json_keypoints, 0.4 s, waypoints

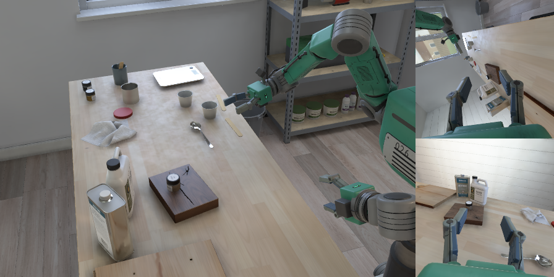R 504 -429 209, 97 15 -17, 14 -99 -9, 67. L 489 91 240, 4 -90 -44, -2 44 -90, 56. Camera 1002 718 902, -28 -79 -55, -94 35 -3
{"right": {"points": [387.5, -447.5, 229.7, 498.3, -386.5, 213.2, 510.3, -471.9, 205.2]}, "left": {"points": [484.0, 198.2, 292.6, 488.1, 107.3, 205.6, 489.9, 73.8, 274.2]}}

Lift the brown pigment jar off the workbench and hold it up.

{"right": {"points": [426.7, -429.0, 216.8, 534.2, -364.1, 194.4, 549.4, -449.1, 188.1]}, "left": {"points": [490.7, 174.6, 305.2, 509.8, 95.6, 209.0, 479.9, 55.3, 266.5]}}
